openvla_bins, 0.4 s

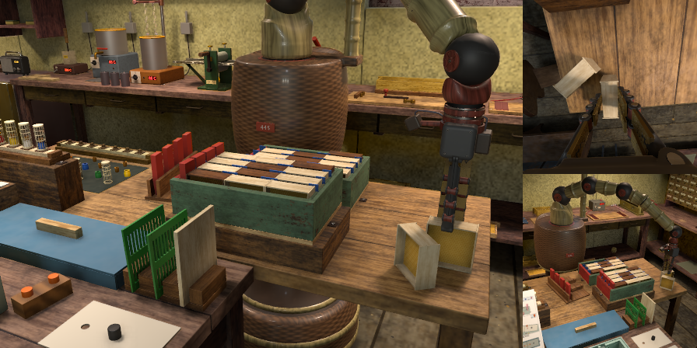R 340 76 852, 2 94 35, 47 -32 83, 31. Base. Camera 1211, -2 -94 -35

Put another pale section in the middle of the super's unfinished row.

127 93 115 128 128 128 53 128 128 128
